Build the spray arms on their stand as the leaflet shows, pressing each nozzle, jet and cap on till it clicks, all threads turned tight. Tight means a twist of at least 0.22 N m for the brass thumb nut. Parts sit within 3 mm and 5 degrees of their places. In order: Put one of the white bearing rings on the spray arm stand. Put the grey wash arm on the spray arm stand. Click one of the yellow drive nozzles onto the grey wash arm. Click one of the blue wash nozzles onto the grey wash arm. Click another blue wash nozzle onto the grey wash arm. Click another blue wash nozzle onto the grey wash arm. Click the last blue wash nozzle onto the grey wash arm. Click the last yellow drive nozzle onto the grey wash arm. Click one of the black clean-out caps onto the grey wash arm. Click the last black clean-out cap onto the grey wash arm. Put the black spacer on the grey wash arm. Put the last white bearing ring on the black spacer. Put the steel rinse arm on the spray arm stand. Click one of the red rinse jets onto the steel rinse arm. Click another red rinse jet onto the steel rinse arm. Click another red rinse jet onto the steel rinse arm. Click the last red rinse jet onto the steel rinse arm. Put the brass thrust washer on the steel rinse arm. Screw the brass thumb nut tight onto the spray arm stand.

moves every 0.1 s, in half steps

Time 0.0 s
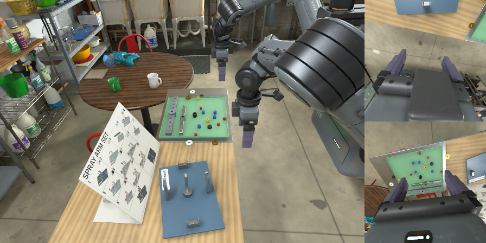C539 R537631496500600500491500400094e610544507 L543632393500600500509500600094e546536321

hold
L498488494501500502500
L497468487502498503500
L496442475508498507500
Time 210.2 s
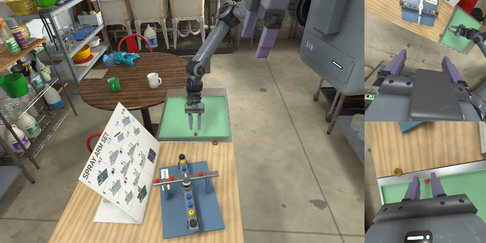C539 R503692473496587450400501509030e551576535 L543558396483598511487487598094e578483315

hold
R500500500
R500506500
R501524502
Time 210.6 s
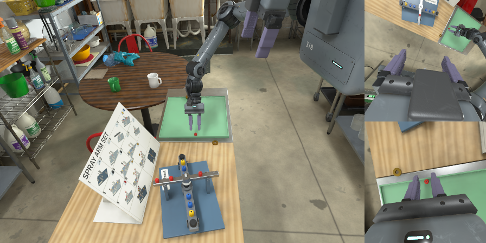C539 R503693473496587450400500508030e551577534 L543558396483598511487487598094e578483315

R501538502
R501540502
R500534500
R500522500
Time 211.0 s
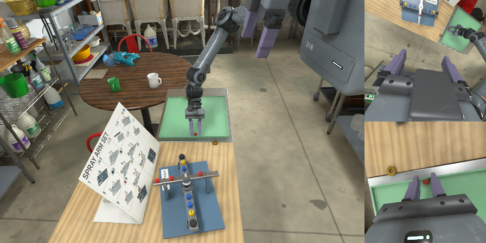C539 R503701473496587450400501508030e549582531 L543558396483598511487487598094e578483315

R500512500
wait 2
R500498500500500500470
hold
R498500501
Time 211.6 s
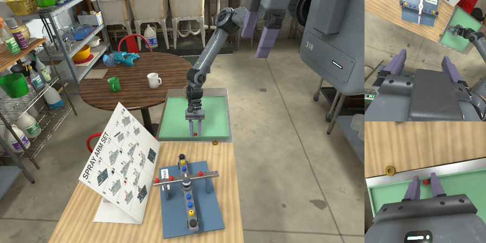C539 R503702473496587450400501508030e549583530 L543558396483598511487487598094e578483315

hold
hold
hold
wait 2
R502478496
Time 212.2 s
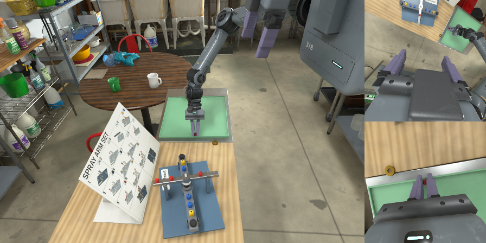C539 R503702473496587450400500508013e549583530 L543558396483598511487487598094e578483315

R503458488500502500500
R503452468500506500500
R508458445500510500500
R513462422500516500500
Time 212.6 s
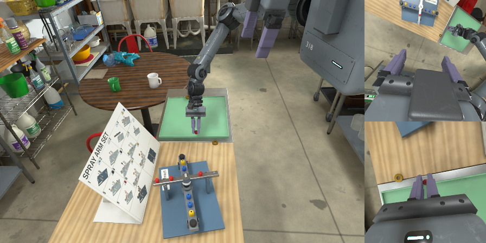C539 R504693466494587450401500513013e550578533 L543558396483598511487487598094e578483315

R516466409499518498500e489498493
R516466404499518498500e483502485
R515466402500518500500e482508481
R515468402498520501500e478512474
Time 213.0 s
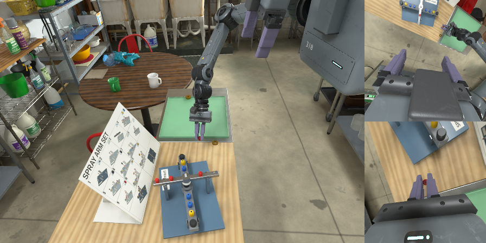C539 R507685446488587452404501527013e547579531 L543558396483598511487487598094e579483315

R516468404498520501500e474518467
R516466404500518500500e469518461
R515466402500518500500
R516468404500520500500
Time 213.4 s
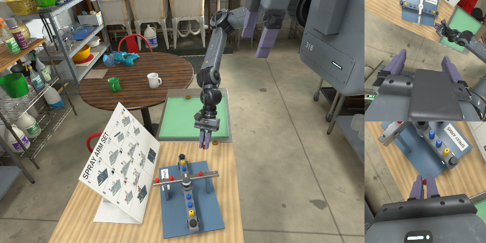C539 R511678424480586454409501540013e541583522 L543558396483598511487487598094e579483315

R516468404500520500500
R516468404500518500500
R515466405500518500500
R514470413500520500500
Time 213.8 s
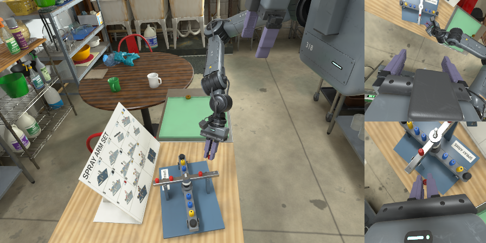C539 R515671403474586457415501553013e533588507 L543558396483598511487487598094e579483315

R512478425500518500500
R510502444500512500500
R507522467
R505520486
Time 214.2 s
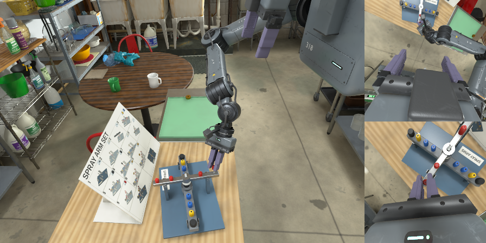C539 R517670390470586460421501561013e530592494 L543558396483598511487487598094e579483315

hold
hold
hold
R500504500
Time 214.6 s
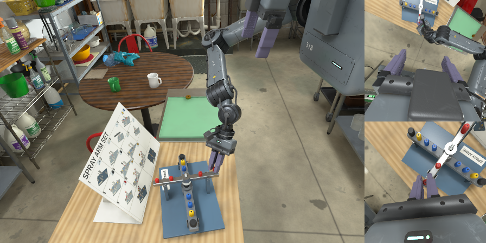C539 R517671390470586460421501561013e530593493 L543558396483598511487487598094e579483315

R498508501
R500510500
R500510500
R500512500
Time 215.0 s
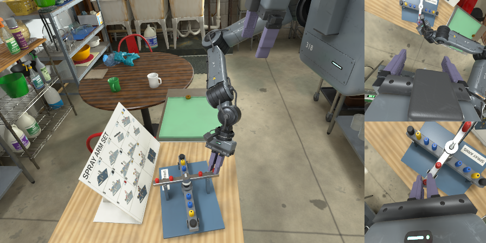C539 R517673390470586460421501561013e530593493 L543558396483598511487487598094e579483315

R501512502
hold
hold
hold
R501510504
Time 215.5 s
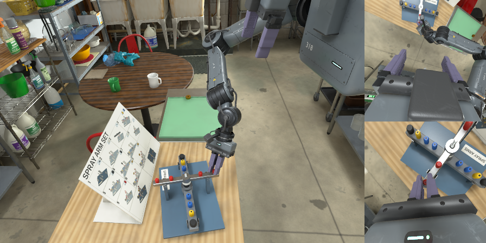C539 R517674390470586459421501561013e531594493 L543558396483598511487487598094e579483315

R502516506
R503522508502500499500
R506526508
hold
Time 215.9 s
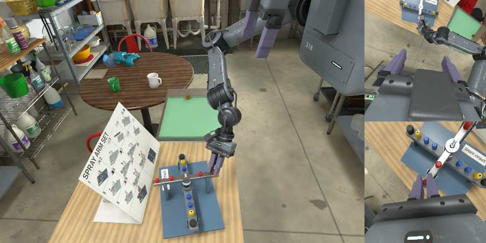C539 R517675390469586458421501561013e531594494 L543558396483598511487487598094e579483315

R506524508
R504514505
R501504502
R500500500
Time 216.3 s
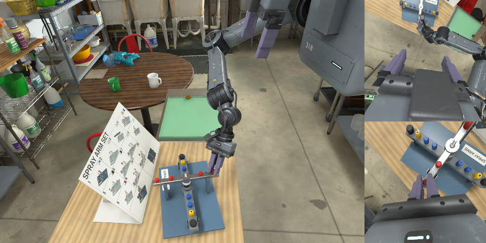C539 R517675390470586459421501561013e531594494 L543558396483598511487487598094e579484315

hold
hold
R500502500500500500510
R500502500500500500509
hold
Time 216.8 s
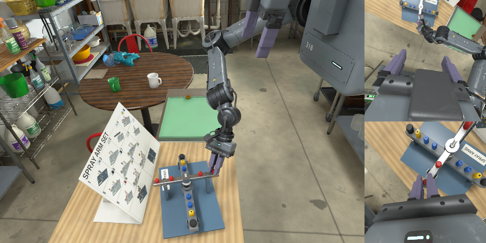C539 R517675390470586460421501561013e531594493 L543558396483598511487487598094e579483315

hold
R500500500
hold
hold
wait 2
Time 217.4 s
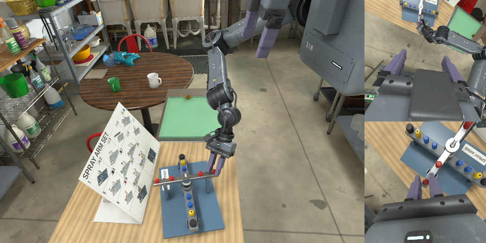C539 R517675390470586460421501561022e531594493 L543558396483598511487487598094e579483315

R500478503e494486502
R502458509500500500523e491476507
R503458533502500499500
R508472559505500496500
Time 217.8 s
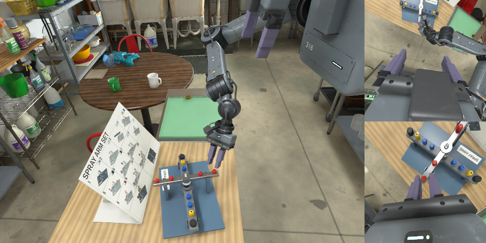C539 R517667395471587460421501561024e530590496 L543558396483598511487487598094e579483315

R511498575513502490500
R510520578519502485500
R512534584519502485500
R514542596518502484500
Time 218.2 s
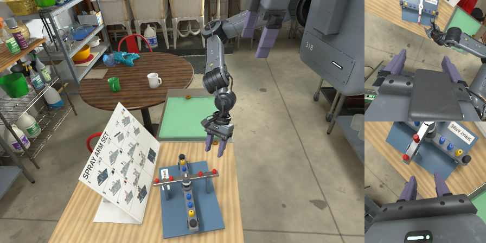C539 R520672414479594472422501562045e532587505 L543558396483598511487487598094e579483315

R516544599518502484500
R513540599517502486500
R513540599516500488500
R515540600517500486500
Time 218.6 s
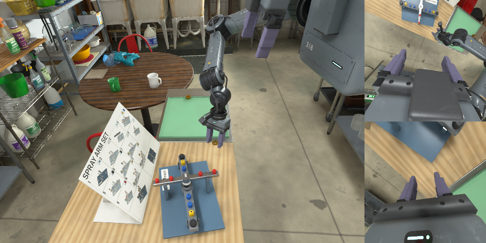C539 R523681436489598484422501563045e537585515 L543558396483598511487487598094e579483315

R516540599517502486500
R515540595517502486500e516490528
R513538589516502488500e512492519
R509536574514502489500
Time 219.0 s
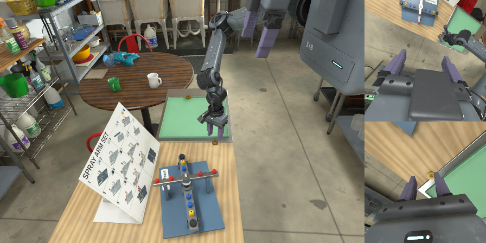C539 R526688454497600495423501564045e541583521 L543558396483598511487487598094e579483315

R508540549509500493500
R504540525
R501526507
hold
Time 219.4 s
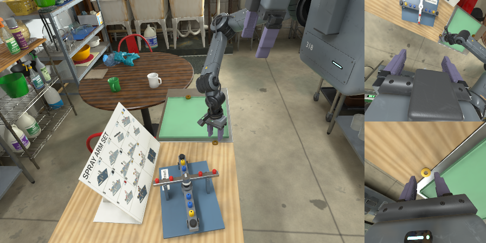C539 R527696461501600500423501564045e542586522 L543558396483598511487487598094e579483315

R498500501
hold
R500502500
R500518500
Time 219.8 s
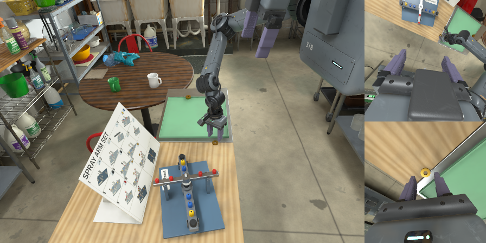C539 R527697461500600500423501564045e542586522 L543558396483598511487487598094e579483315

R501536502
R501542502
R501536502
R500524500
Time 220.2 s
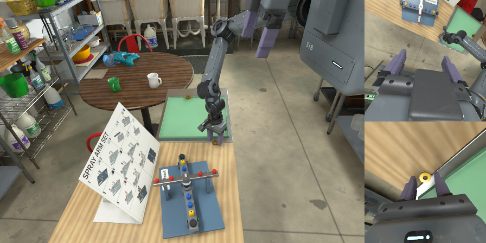C539 R527704461501600500423501564045e543590519 L543558396483598511487487598094e579483315

R500514500
hold
hold
R500498500500500500479
hold
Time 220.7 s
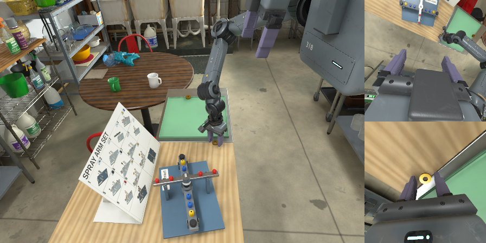C539 R527706461501600500423501564045e543590519 L543558396483598511487487598094e579483315

R497500500
hold
R500500500
hold
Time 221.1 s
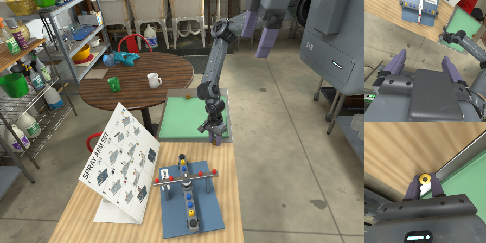C539 R527706461501600500423501564028e543590519 L543558396483598511487487598094e579483315

hold
R500500500500500500495
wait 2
R499478498
R498456494
R488438479
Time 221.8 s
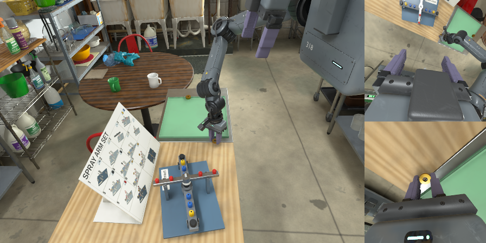C539 R527701461500600499423501564028e542588520 L543558396483598511487487598094e579483315

R479430460500502500500
R469438438500504500500
R464452424502504499500
R459460415500504500500
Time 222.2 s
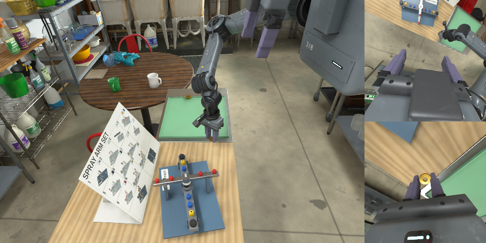C539 R522689451500600499425501566028e535585513 L543558396483598511487487598094e579483315

R456464415500506500500e455492426
R456464415500506500500
R458464414500504500500
R461464414500504500500e463478417
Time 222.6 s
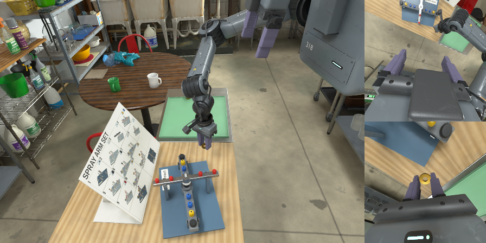C539 R511680430501600499427501569028e527584496 L543558396483598511487487598094e579483315

R459464415500504500500e464466414
R456464415500504500500e468460411
R458466416500504500500e477460412
R459464415500504500500e486468410
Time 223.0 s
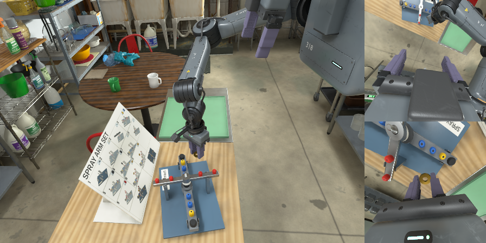C539 R502672411501600499430501571028e520576476 L543558396483598511487487598094e579483315

R459464415500504500500
R459466415500506500500
R463472423
R473496445498502501500
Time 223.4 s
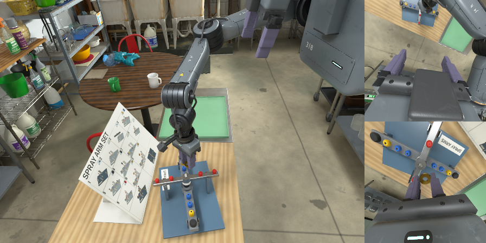C539 R493665393501600500432501574028e520571456 L543558396483598511487487598094e579483315

R485520471
R495520491
hold
hold
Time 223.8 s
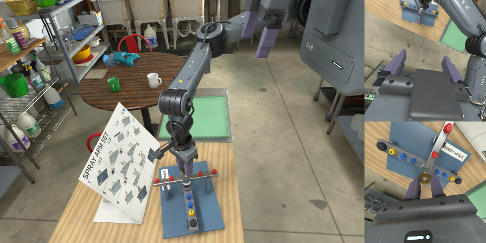C539 R492668389501600499432501574028e521573450 L543558396483598511487487598094e579483315

R498500501
hold
hold
R502504499
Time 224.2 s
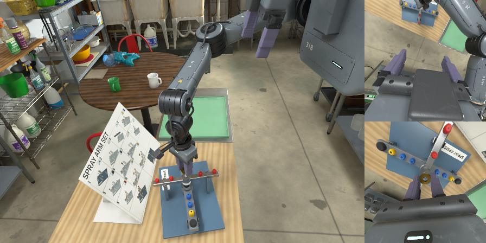C539 R491668389501600499432501574028e521573450 L543558396483598511487487598094e579483315

R499506498
R499508498
R499510498
R500518500
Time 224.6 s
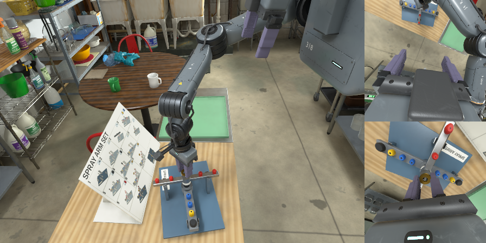C539 R491670388501600499432501574028e522574449 L543558396483598511487487598094e579483315

R500524500
R500524500
R500522500
R500514500
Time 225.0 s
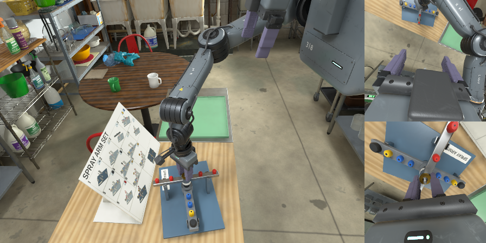C539 R491675389501600499432501574028e523576448 L543558396483598511487487598094e579483315

hold
hold
R500502500500500500511
hold
hold
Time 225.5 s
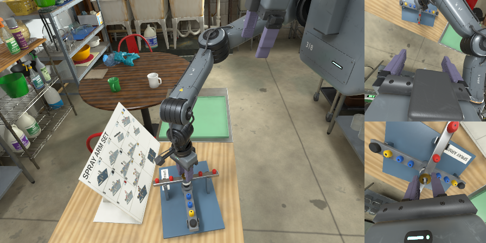C539 R491675389501600499432501574038e523577448 L543558396483598511487487598094e579483315

hold
hold
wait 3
R500476503
R500454510500500500511
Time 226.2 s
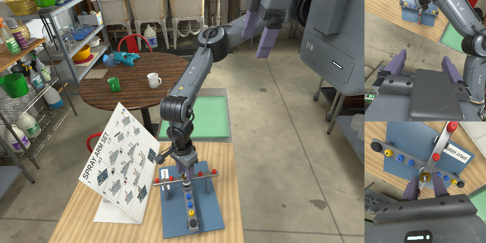C539 R491672389501600499432501574038e523576448 L543558396483598511487487598094e579483315

R499446538
R501456570502502499500
R502478587502510499500
R504502586499518498500
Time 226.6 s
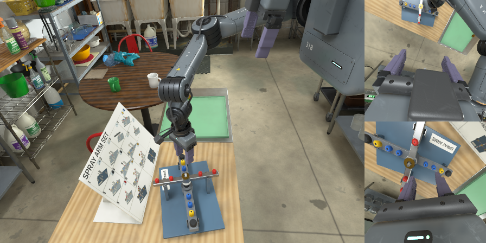C539 R491665404501600499436501577049e519571465 L543558396483598511487487598094e579483315

R504514593499518498500
R504516603500514500500
R502516607500512500500
R504516606502514499500
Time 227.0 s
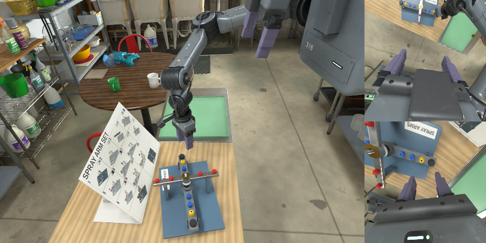C539 R492668426501600499445501584049e520573486 L543558396483598511487487598094e579483315

R502516607502514499500
R502516607500512500500
R504516606500512500500
R504516606500514500500e533492575
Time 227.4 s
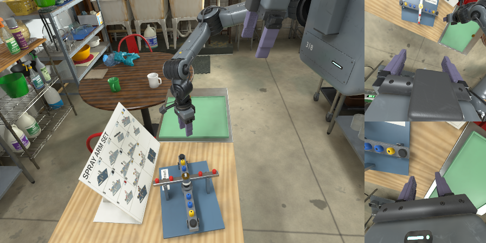C539 R493672450501600499454501589049e526573505 L543558396483598511487487598094e579483315

R504516606500514500500
R502514607500512500500
R502516607500512500500
R504516606500514500500
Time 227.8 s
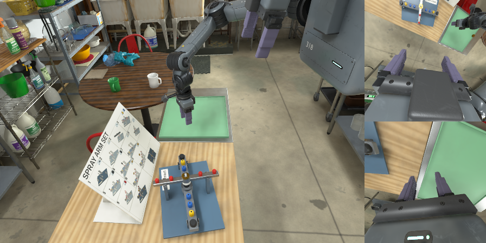C539 R493675473500600499463501593049e535571521 L543558396483598511487487598094e578483315

R504514606500514500500
R502514607500512500500
R502516607500512500500
R504516606500514500500
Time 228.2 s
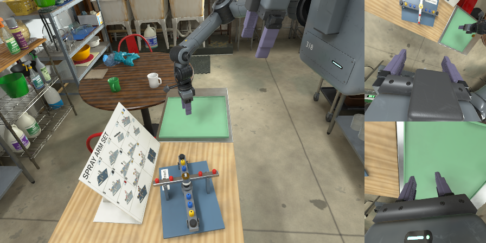C539 R494678494501600499471501596049e545570531 L543558396483598511487487598094e578483315

R502514607501514502500
R501514606501514502500
R502516607500514500500e523494520
R503514604500512500500e517494515
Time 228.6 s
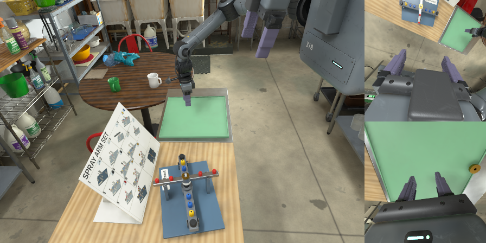C539 R495682521500600499483501599049e551569537 L543558396483598511487487598094e578483315

R501514606500512500500
R502516607500514500500
R504516606501514502500
R504514603503512500500
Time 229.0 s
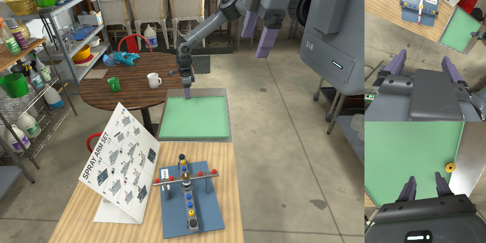C539 R495685544500600499493501600049e554570539 L543558396483598511487487598094e578483315

R503514599502512499500
R500518588500512500500
R502528562501508502500
R503536533
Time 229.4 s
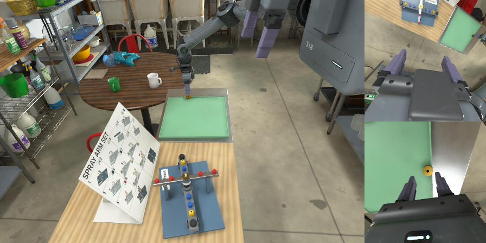C539 R496690561500600499500501600049e551576535 L543558396483598511487487598094e578483315

R499526511
hold
R500500503
hold
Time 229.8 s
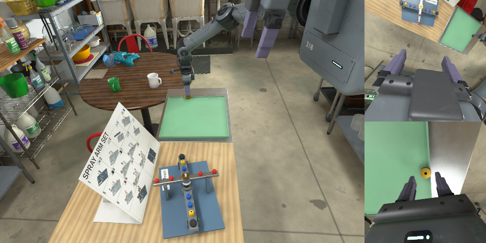C539 R496692562500600500500500600049e549578532 L543558396483598511487487598094e578483315

R500504500
R501520502
R502536503
R503542500
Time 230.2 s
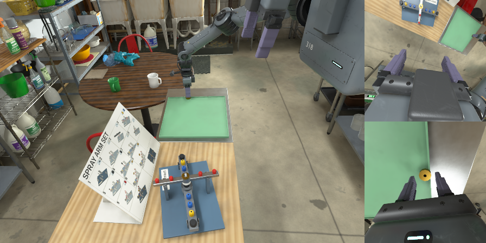C539 R496698562500600499500501600049e548582529 L543558396483598511487487598094e578483315

R500538500
R500526500
R500512500
R500504503e499504498
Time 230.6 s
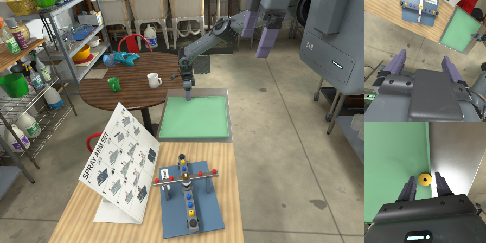C539 R496702562500600500500500600049e546589523 L543558396483598511487487598094e578483315

hold
hold
R500500500500500500460
R500500500500500500460
R500500500500500500460
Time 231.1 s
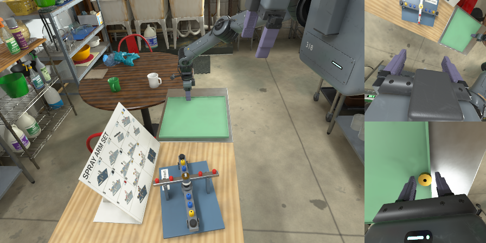C539 R496703562500600500500500600049e545589523 L543558396483598511487487598094e579483315

hold
R500500500500500500460
R500500500500500500467
hold
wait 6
